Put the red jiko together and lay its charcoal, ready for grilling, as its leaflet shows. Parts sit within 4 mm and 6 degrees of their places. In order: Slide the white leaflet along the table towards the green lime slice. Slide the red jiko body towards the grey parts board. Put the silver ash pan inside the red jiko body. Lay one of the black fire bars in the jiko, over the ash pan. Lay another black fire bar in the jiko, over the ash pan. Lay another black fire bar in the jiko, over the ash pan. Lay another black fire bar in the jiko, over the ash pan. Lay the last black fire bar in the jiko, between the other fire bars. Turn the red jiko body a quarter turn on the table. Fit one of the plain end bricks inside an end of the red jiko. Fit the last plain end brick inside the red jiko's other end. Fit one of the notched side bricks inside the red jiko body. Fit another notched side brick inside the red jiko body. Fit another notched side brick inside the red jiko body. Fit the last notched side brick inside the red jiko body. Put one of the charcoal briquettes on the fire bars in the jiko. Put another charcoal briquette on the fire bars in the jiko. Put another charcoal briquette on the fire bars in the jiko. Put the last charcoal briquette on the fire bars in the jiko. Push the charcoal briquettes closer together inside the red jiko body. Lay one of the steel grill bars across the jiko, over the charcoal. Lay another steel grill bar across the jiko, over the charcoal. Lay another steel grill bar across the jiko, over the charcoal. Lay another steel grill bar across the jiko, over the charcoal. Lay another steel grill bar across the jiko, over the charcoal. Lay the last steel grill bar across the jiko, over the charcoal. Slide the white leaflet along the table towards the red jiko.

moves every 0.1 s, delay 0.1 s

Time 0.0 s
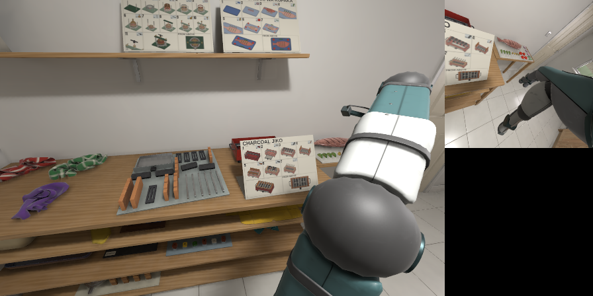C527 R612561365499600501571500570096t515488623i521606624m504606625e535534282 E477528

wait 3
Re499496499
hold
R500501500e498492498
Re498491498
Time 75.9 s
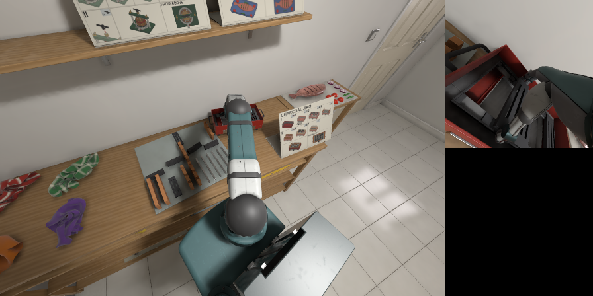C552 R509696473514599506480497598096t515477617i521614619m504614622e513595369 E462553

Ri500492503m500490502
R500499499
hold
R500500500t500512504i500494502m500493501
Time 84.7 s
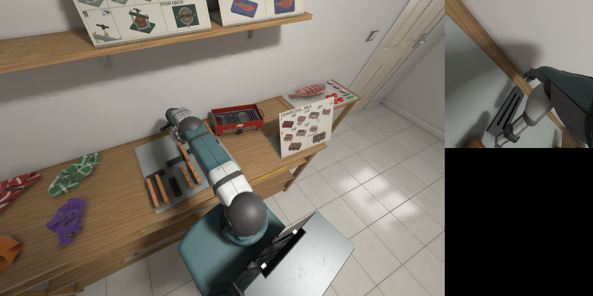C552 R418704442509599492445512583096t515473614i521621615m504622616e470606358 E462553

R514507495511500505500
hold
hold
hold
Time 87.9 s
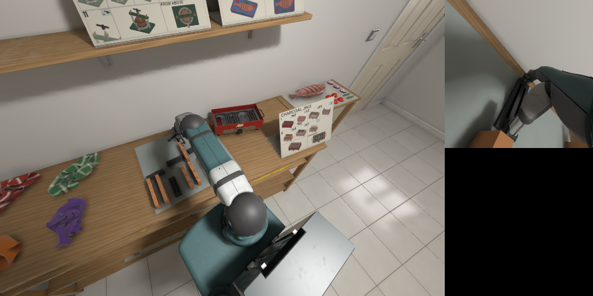C552 R422715441502600505446497584096t515477617i521614619m504614621e472604359 E462553

R531467511501504499500t499512504i499487505m500490503
R542461515501505499500
R551460520500507499500
R556463522500508499500
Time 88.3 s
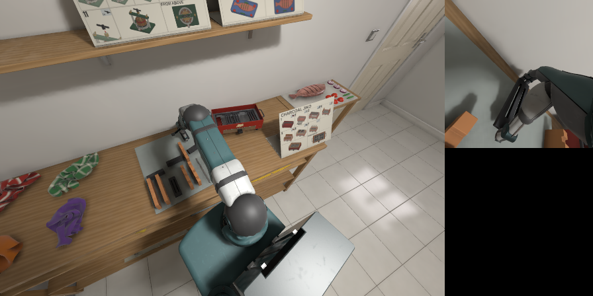C552 R433703445503600506450497587096t516478617i521614619m504614622e478592360 E462553

R560470524500509499500
R563475525500509499500t498511504
R564477526500509499500
R564478527500509499500
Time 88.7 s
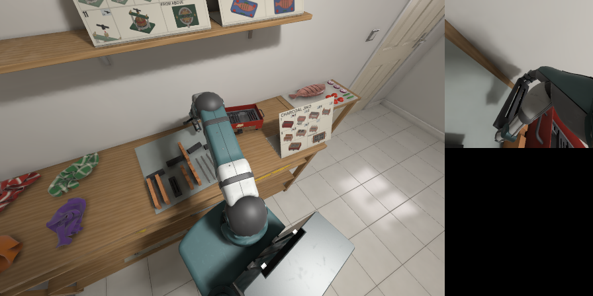C552 R456691454505600506461497592096t516477617i521614619m504614622e489582361 E462553

R564479527500509499500
R563481526501509499500
R559491524501508499500
R551504521500507499500
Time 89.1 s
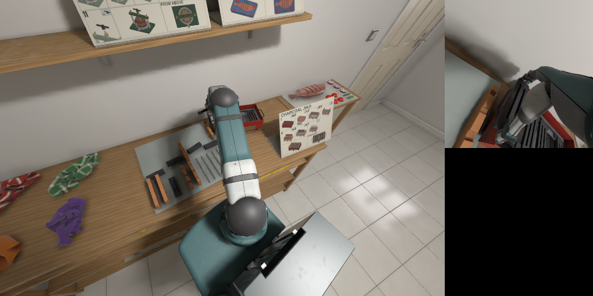C552 R481682464507600505474497596096t515477617i521614620m504614622e501580363 E462553

R531521513t498511503i500487504
R513531505500502500500
R502523500
R501508499501500500500
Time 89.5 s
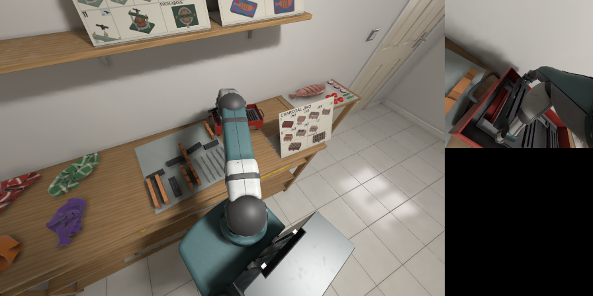C552 R495689470508600504480498598096t515478617i521614620m504614622e507589367 E462553

hold
R500499499
R499501500
R499508499
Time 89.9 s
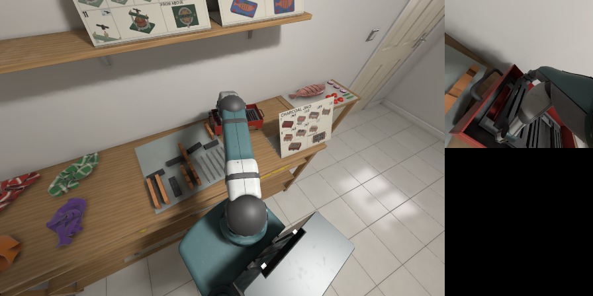C552 R495691470508600505480497598096t515478617i521614619m504614622e507590367 E462553

R499514499
R499515499
R499511500
R500505500i500485505m500489502
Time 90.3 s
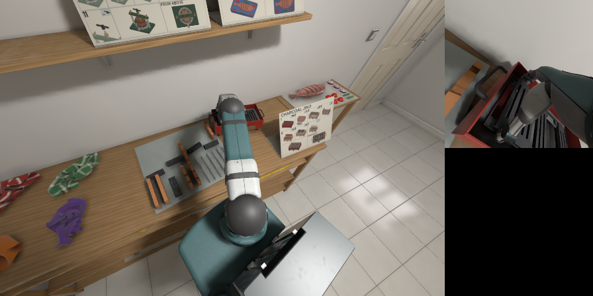C552 R495696470508600505480497598096t515478617i521614619m504614622e507594368 E462553

hold
hold
hold
R500500500t499508503i500489504m500492502
Rt499502501i500496502m500497501
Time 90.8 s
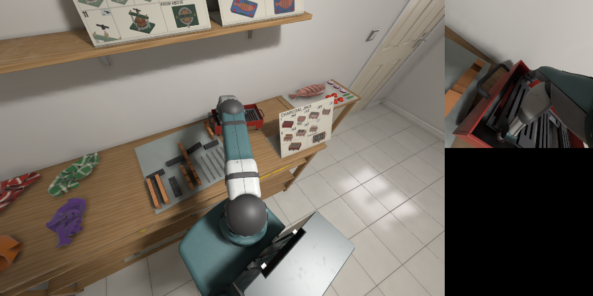C552 R495698470508600505480497598096t515478617i522614620m504614622e507595368 E462553

Rt497499499i500501499m500501499
Rt502497499i500503498m500503498
Rt501495496i500505496m500505496
Rt500495496i500506496m500507494
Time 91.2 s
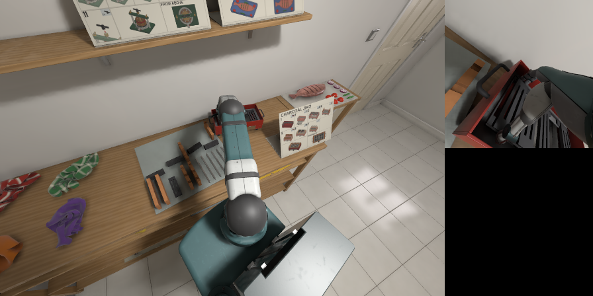C552 R495698470508600505480497598096t514476617i522615619m504615621e507595368 E462553

Rt498498498m500505496
Rt499501500m500502498
R500488499
R499473499i499500500
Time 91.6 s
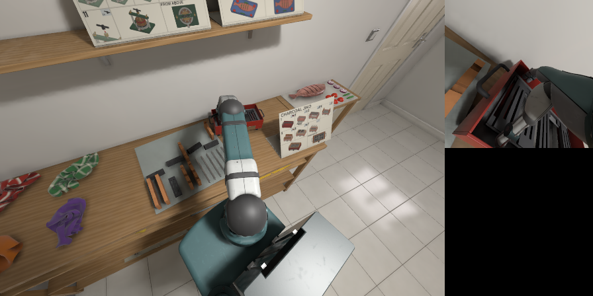C552 R495698470508600505480497598096t515472614i522621615m504622616e507595368 E462553

R495460491499501502500
R489457479497504504500
R481469463495507507500
R474488450493509510500
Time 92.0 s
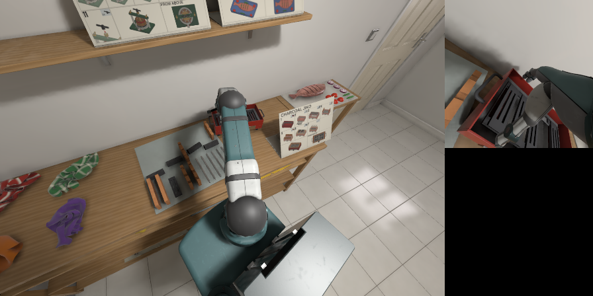C552 R493684466505600504483497598096t515473614i521621615m504622616e506582365 E462553

R471500442492511511500
R469503441491511511500
R468503440491511510500
R468504440491510510500
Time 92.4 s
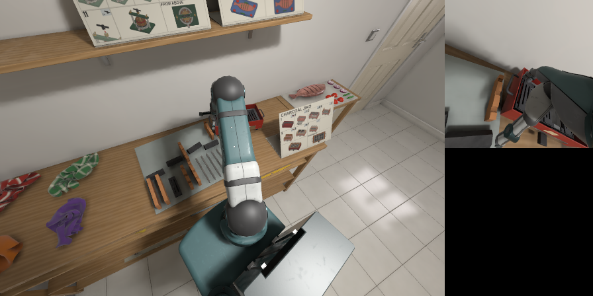C552 R482681444491599495497505600096t515473614i521621615m504622616e502566357 E462553

R467504439491510509500
R467504440490510509500
R467503439490509508500
R467503440490508507500
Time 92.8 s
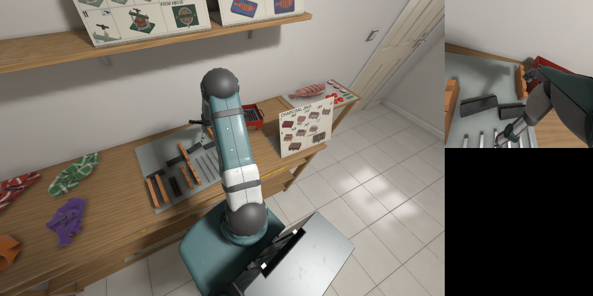C552 R468683420476596486509517598096t515473614i521621615m504622616e496557349 E462553

R467504439490508506500
R466504439490508506500
R466504439491507505500
R465503439491506504500
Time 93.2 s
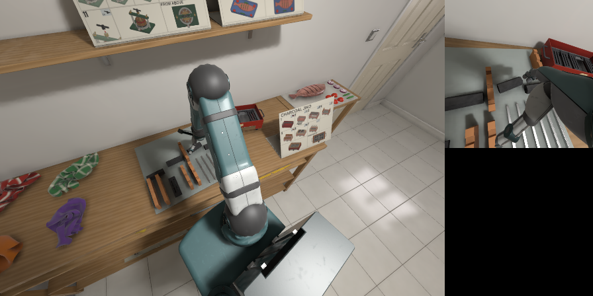C552 R455684395465591477518531593096t515473614i521621615m504622616e489551341 E462553

R466503439490505503500
R465503439490504503500
R465504439491504502500
R465503439491503501500
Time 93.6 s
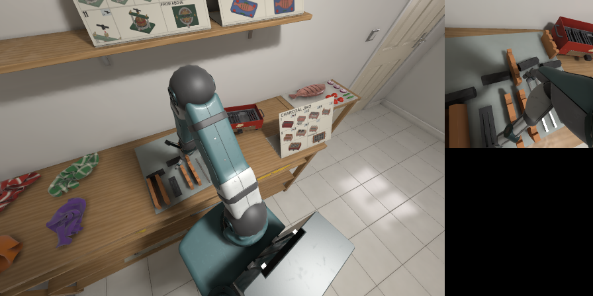C552 R442685371458585469523543587096t515473614i521621615m504622616e481548332 E462553

R465503439491502500500
R465503438491502499500
R465503439492501499500
R466504440493501498500
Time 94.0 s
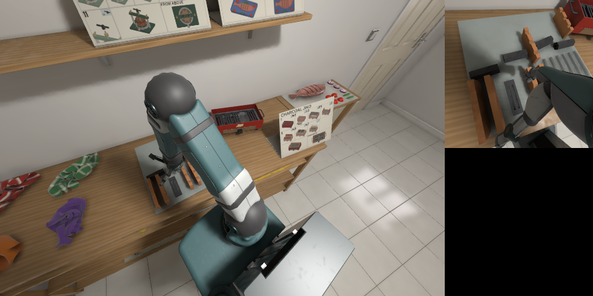C552 R429686347456581460526554580096t515473614i521621615m504622616e471547322 E462553

R475512454495500498500
R485522472497500499500
R493520488
hold
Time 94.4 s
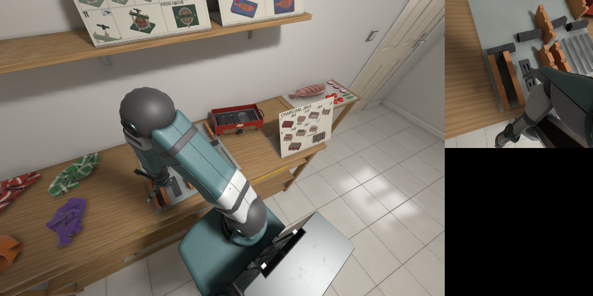C552 R419690329458579455528559576096t515473614i521621615m504622616e462550315 E462553

R499501498
hold
R500501500
R500509501
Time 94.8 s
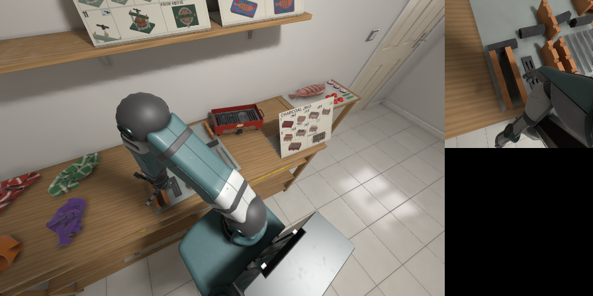C552 R418693327458578455528559576096t515473614i521621615m504622616e460552315 E462553

R500518501
R500522501
R500519501
R501513501
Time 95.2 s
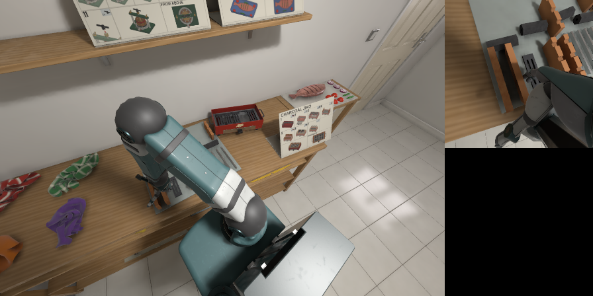C552 R418699328458578454528559576096t515473614i521621615m504622616e456556316 E462553

R502508501500501500500
R508504506500503500500
R517501512500506500500
R521499516500507500500
